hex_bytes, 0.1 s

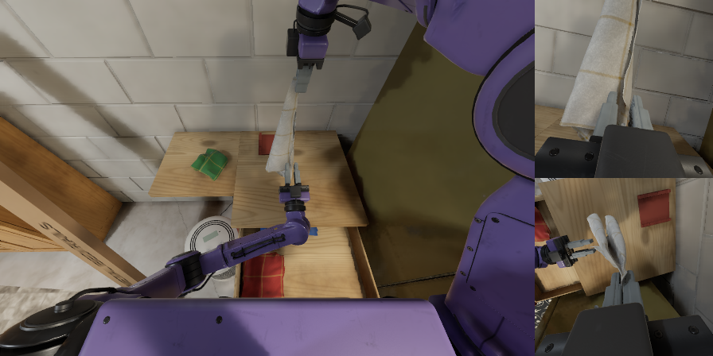R 84 227 449, -1 98 21, 0 -21 98, 6. L 84 482 392, -4 -31 95, 100 -1 4, 20. Base. Head 0 54. Camera 1530, 0 81 58, 100 0 0

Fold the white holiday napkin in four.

800800800800800800F608027FB82A800800800C99800800800800800
